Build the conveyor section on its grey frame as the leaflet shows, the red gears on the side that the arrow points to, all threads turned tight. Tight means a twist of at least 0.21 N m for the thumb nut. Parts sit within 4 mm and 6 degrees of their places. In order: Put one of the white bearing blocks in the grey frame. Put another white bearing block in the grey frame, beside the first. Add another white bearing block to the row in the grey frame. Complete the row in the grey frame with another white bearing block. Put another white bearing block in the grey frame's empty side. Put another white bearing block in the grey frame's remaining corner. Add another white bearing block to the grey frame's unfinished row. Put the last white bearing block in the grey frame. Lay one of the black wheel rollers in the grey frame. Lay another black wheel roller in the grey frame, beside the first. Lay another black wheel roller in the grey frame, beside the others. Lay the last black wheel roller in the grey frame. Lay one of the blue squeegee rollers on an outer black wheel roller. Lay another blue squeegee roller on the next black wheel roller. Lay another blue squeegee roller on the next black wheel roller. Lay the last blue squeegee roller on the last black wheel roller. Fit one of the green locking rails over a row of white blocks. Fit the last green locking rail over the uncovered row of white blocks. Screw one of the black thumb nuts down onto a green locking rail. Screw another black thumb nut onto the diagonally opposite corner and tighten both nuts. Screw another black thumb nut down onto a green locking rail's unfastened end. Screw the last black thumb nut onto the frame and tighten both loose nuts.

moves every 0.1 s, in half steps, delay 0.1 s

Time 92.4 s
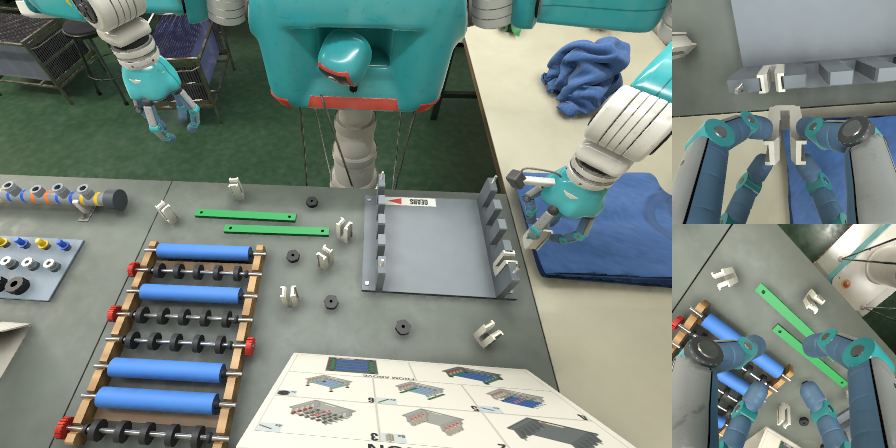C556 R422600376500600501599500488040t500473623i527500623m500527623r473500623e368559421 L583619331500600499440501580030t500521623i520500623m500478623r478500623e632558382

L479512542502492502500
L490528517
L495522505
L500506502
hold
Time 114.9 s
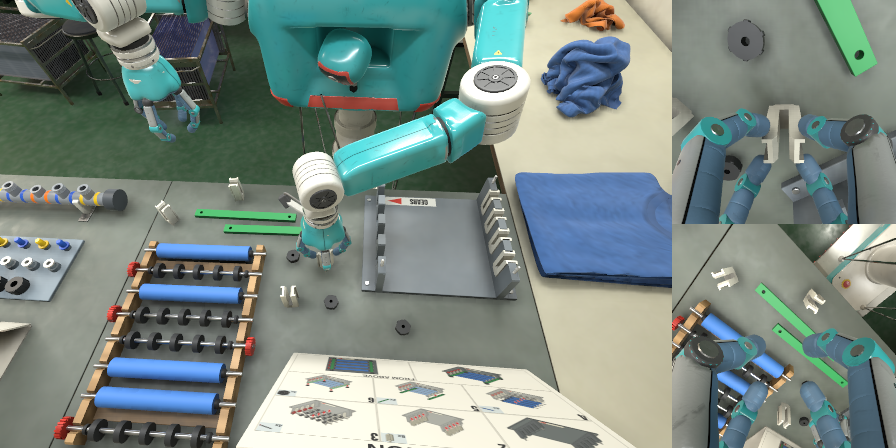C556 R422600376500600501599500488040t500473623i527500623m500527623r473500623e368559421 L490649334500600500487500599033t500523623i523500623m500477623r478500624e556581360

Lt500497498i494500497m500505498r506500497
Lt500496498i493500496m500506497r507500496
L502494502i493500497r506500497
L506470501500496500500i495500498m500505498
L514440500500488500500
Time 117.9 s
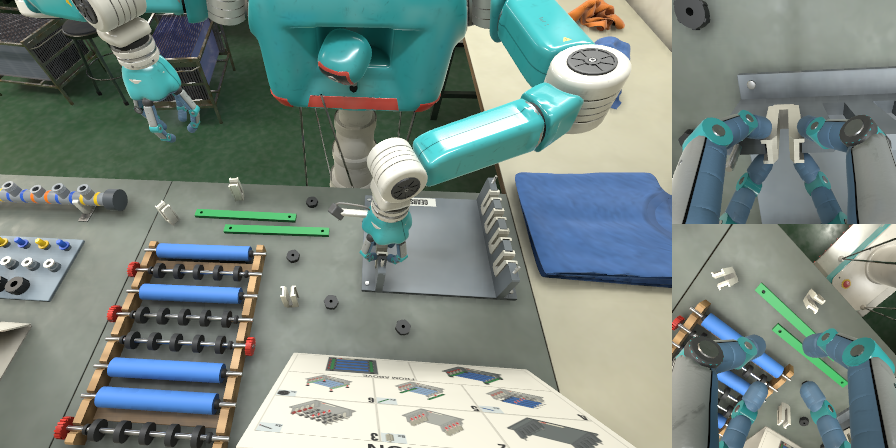C556 R422600376500600501599500489040t500473623i527500623m500527623r473500623e368559421 L518640331500600499439501579031t500522623i521500623m500478623r480500623e584575357

L500500502
hold
hold
R509520507500486500500 L502496502t500498499i497501499m500502499r502501499
R517546512500470500500 Lt500501500i500500501m500500501r501500500
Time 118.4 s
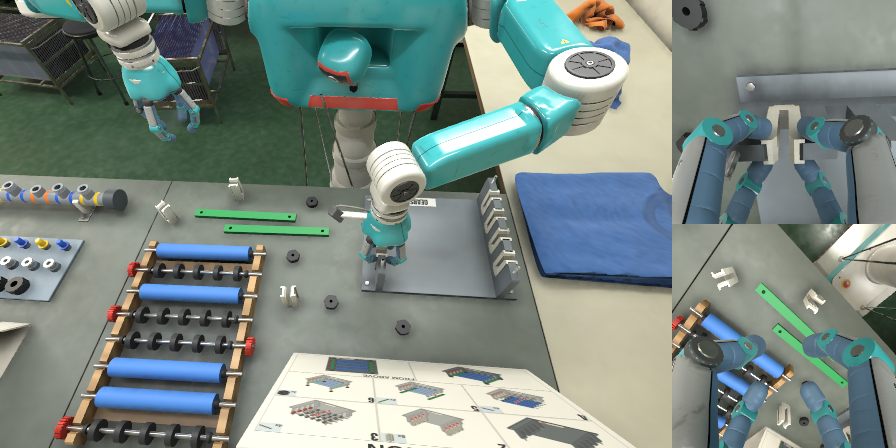C556 R423600376500600501599500490041t500473623i527500623m500527623r473500623e368559421 L518641331500600499439501579031t500522623i521500623m500478623r480500623e584575357

R522564517500450500500 L500496502t500502500i502500500m500499500r498500500
R526574519500434500500 L500490502t500503500i503500500m500497500r497500500
R527578522498428500500 L502466502t500503500i503500499m500497499r496500500
R529580522498428500500 L509440505
R527574522500432500500 L542432518500498500500i503500500m500498500r497500500
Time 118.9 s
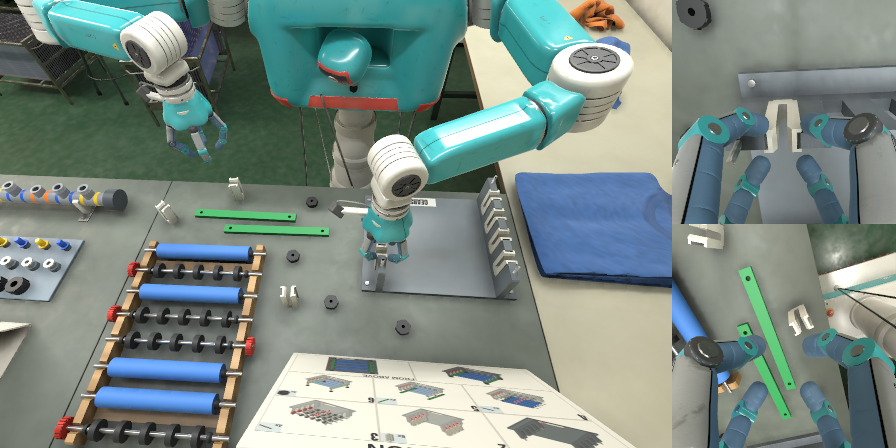C556 R429620380500600500590500544041t500473623i527500623m500527623r473500623e368567419 L518637331500600499439501579037t500526623i524500623m500475622r476500623e584574357

R524564519500440500500 L579438532502494500500r497500500
R520552517498456500500 L604448542502492500500t500501500m500498500
R515538512498474502500 L613458547500492500500m500498500e613462543
R509520507500488500500 L615464547500492500500
L617464547502490500500
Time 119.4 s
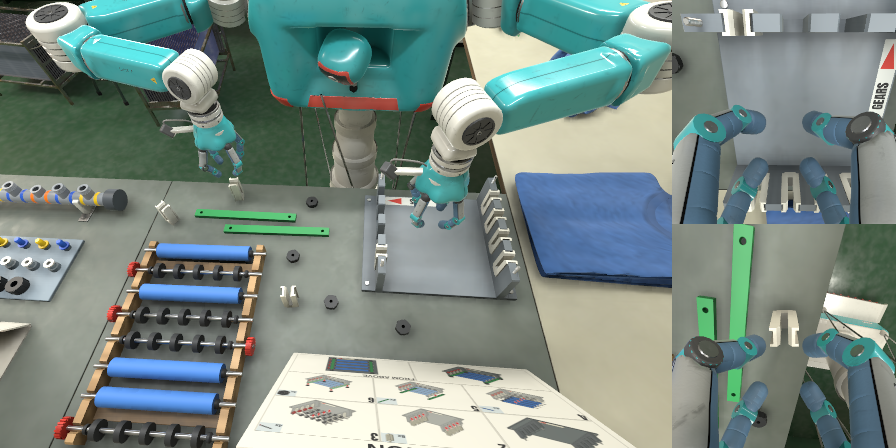C556 R435636384500600500564500577041t500473623i527500623m500527623r473500623e369578415 L543623341500600499435501576041t500527623i527500623m500473622r473500623e607563364

L615466547502490500500
L615466547500492500500
L615464547500492498500
L615464547502490498500
L615464547502490500500
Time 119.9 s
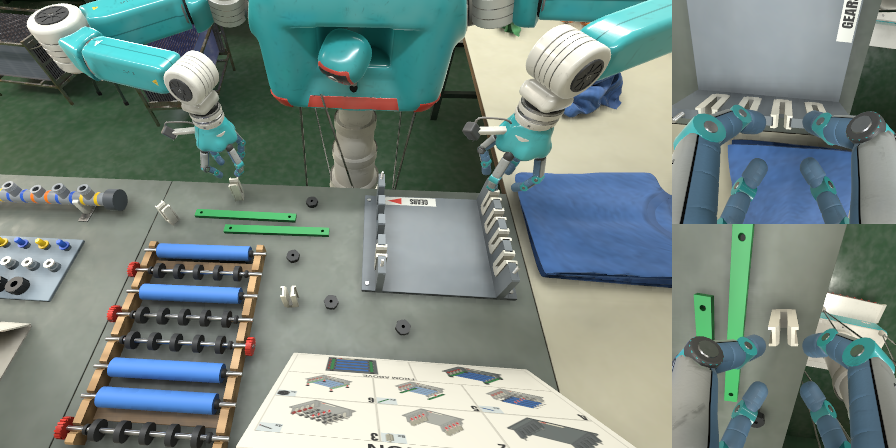C556 R435636384501600500564499577041t500473623i527500623m500527623r473500623e369578415 L574614354500600499428501570042t500527623i527500623m500472623r473500623e635556386

L615466545500492500500
L611466545500492498500
L606468542502492498500
L588472536
L567480527500498498500
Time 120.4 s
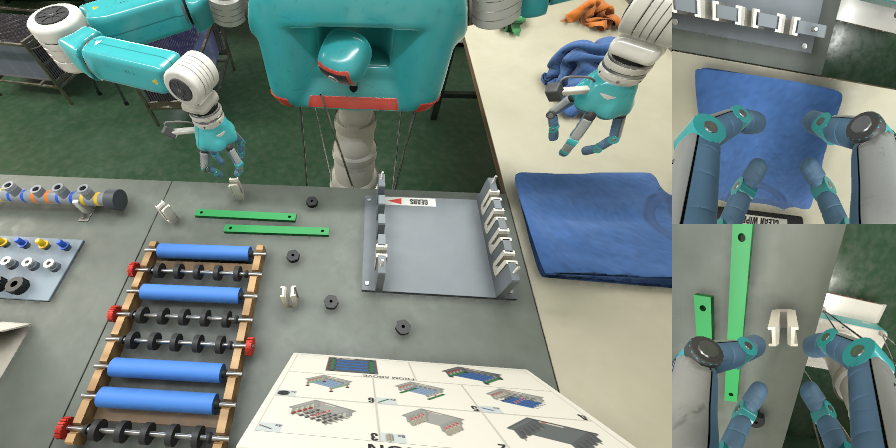C556 R435636385500600500564500577041t500473623i527500623m500527623r473500623e369578415 L604605366500600500423500564042t500527623i527500623m500472623r473500623e649550419

L536488515500498498500
L511494505
hold
hold
R496520501
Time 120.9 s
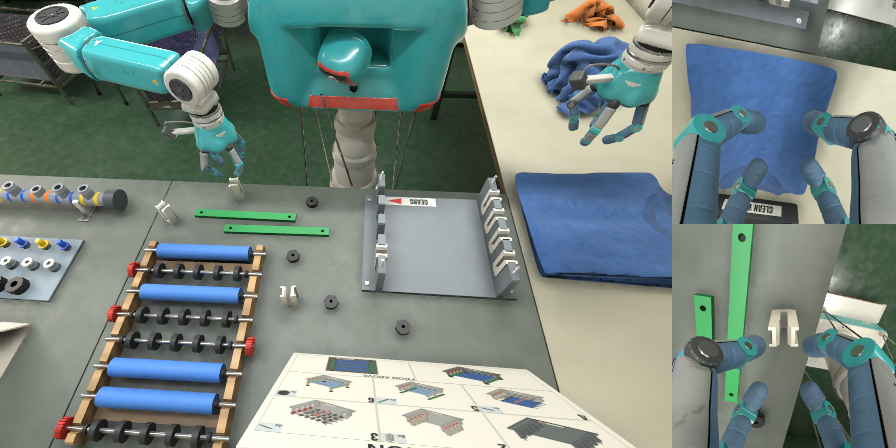C556 R435636384500600500564500577041t500473623i527500623m500527623r473500623e369578415 L610603369500600500423500563042t500527623i527500623m500472623r473500623e650548429

R492542499500498502500
R494550499
R500546500
R500534500
R500522502
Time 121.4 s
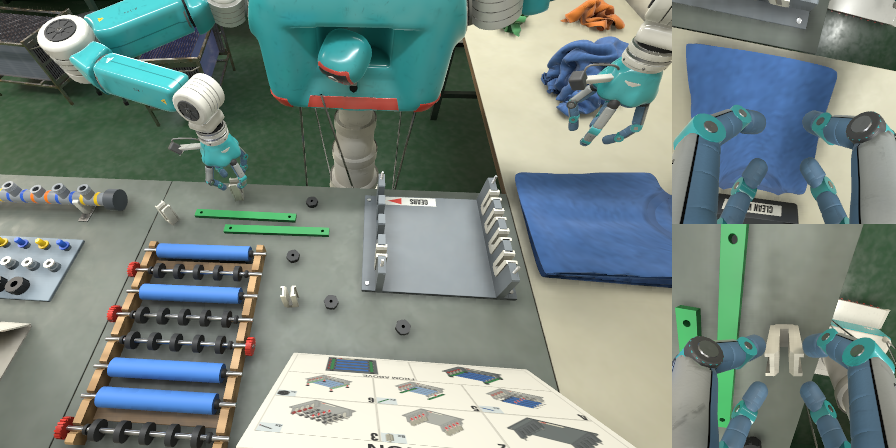C556 R434647384500600500563500578041t500473623i527500623m500527623r473500623e369584415 L610603369500600500422500563042t500527623i527500623m500472623r473500623e650548429

R500508502
hold
R500498500
hold
Rt500505500i496500500m500496500r504500500
Ri495500500m500495500r505500500
Rt500506500i495500500m500495500r505500500
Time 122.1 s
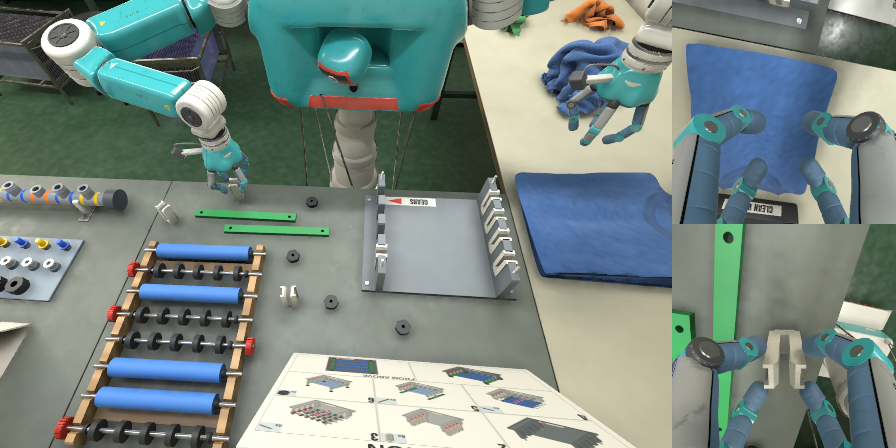C556 R434649384500600500563500578037t500475623i526500623m500526623r474500623e370586416 L610603369500600500422500563042t500527623i527500623m500472623r473500623e650548429

Rt500506500i495500500m500495500r505500500
Rt500506500i495500500m500495500r505500500
Rt500501500i499500500m500499500r501500500
Rt500504497i494500497m500493497r507500497
hold
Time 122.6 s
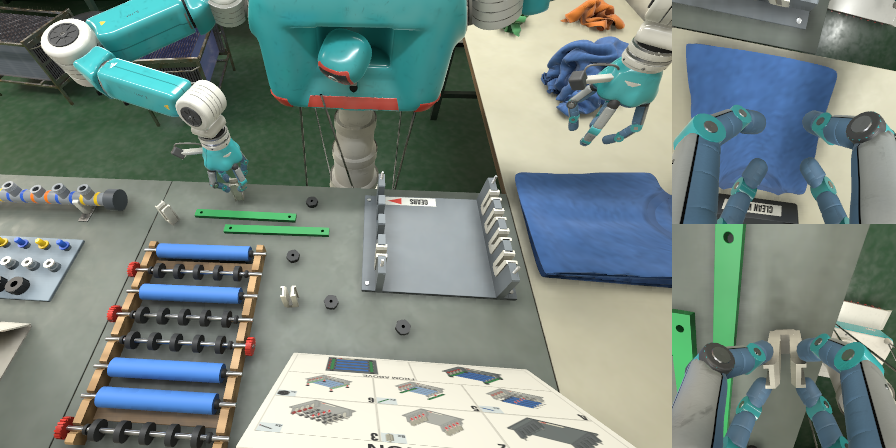C556 R434649384500600500563500578030t500479624i522500624m500523624r477500624e370586416 L610603369500600500422500563042t500527623i527500623m500472623r473500623e650548429

R502494502
R508470499e503484490
R523446497500502500500t500504499e509476477
R554440491498504500500t500503499i496500499m500495498r505500498e527486449
R585446485500506500500e555500416
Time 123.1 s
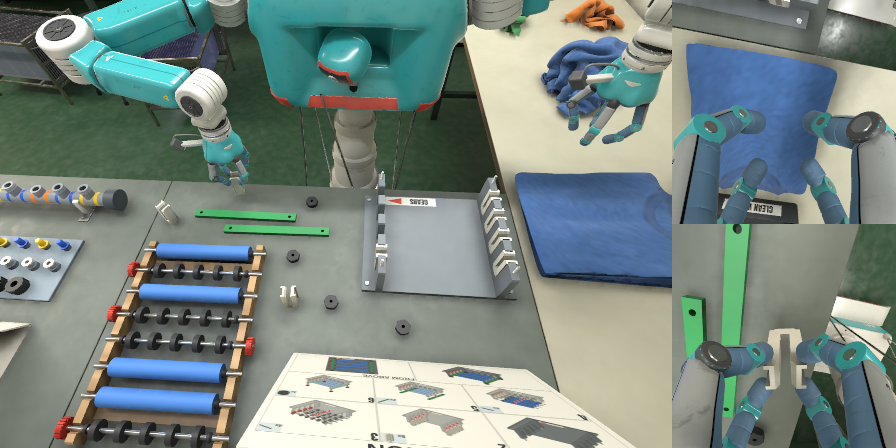C556 R437642384500600500564500577028t500480623i521500623m500522623r478500623e371583413 L610603369500600500422500563042t500527623i527500623m500472623r473500623e650548429

R606454479500506500500
R612460478500506500500i495500498
R613464480500508500500
R615464481500508498500
R615462481500506498500
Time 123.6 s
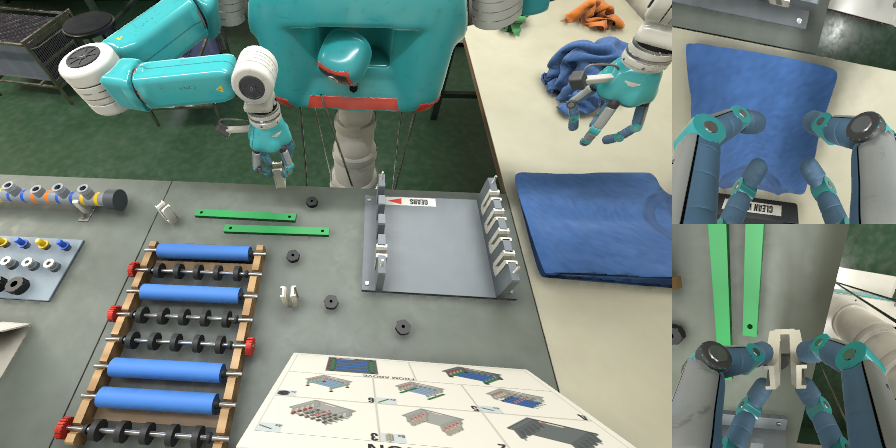C556 R466631378500600500569500573028t500480623i521500623m500522623r478500623e392584388 L610603369500600500422500563042t500527623i527500623m500472623r473500623e650548429

R615462481500506500500
R615464481498508500500
R613464480498508500500
R613464480500508498500
R611466480500506498500
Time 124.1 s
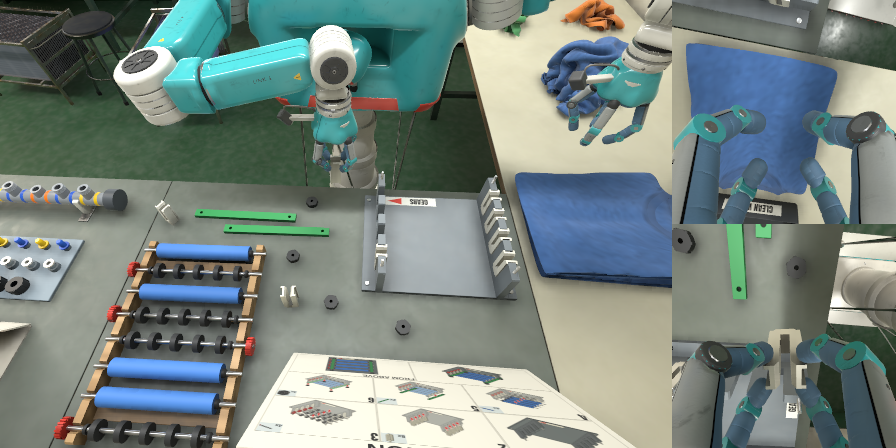C556 R498621372499600500573501568028t500480623i521500623m500522623r478500623e424578374 L610603369501600500422500563042t500527623i527500623m500472623r473500623e650548429

R601478483498506498500
R586496487m500494498r506500498
R552518491498502500500r507500498
R521532497
R504522499
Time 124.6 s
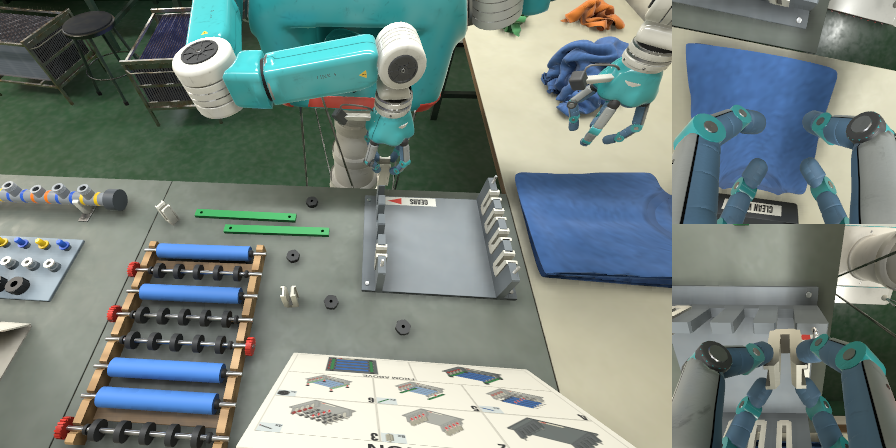C556 R520621368499600500576501565028t500480623i521500623m500522623r478500623e448575373 L611603369500600500422500563042t500527623i527500623m500472623r473500623e650548429

R500506500t500503499m500495498r506500498
hold
hold
R498506504500504498500
R498514504502508496500
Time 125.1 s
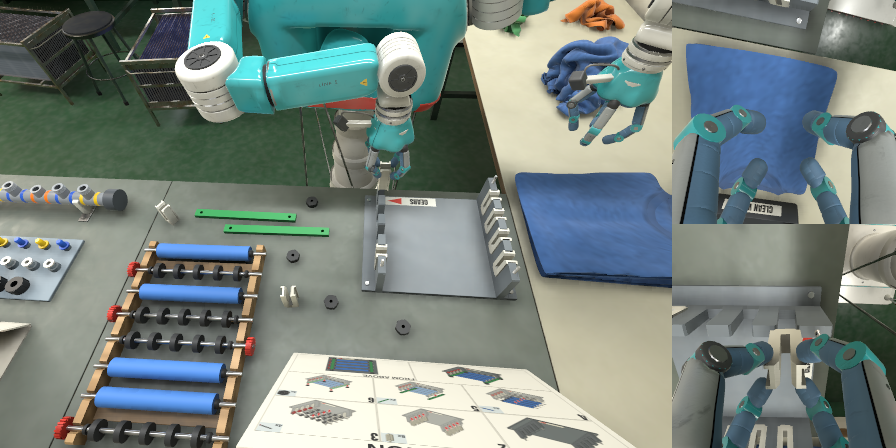C556 R520623368500600500576500565028t500480623i521500623m500522623r478500623e449577373 L610603369500600500422500563042t500527623i527500623m500472623r473500623e650548429

R498516504
R498516502
R500522500
R500530502
R500538502
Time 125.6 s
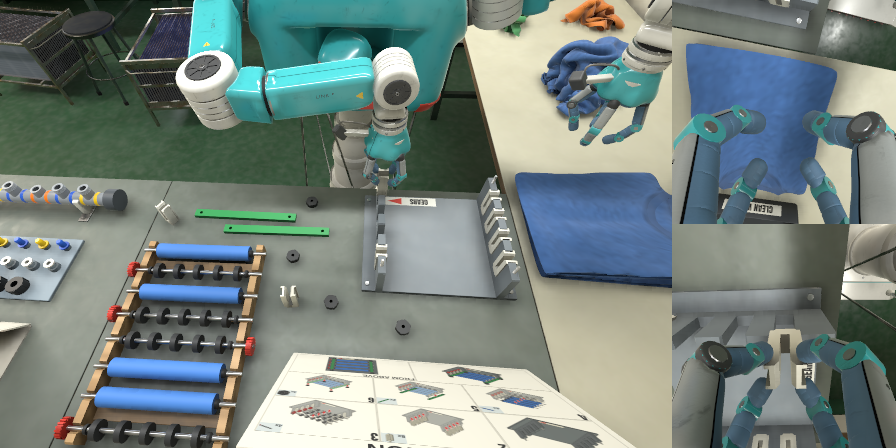C556 R520630368501600501578498562028t500480623i521500623m500522623r478500623e447581373 L610603369500600500422500563042t500527623i527500623m500472623r473500623e650548429

R502540502
R502538502
R500532502
R500524502
R500516502
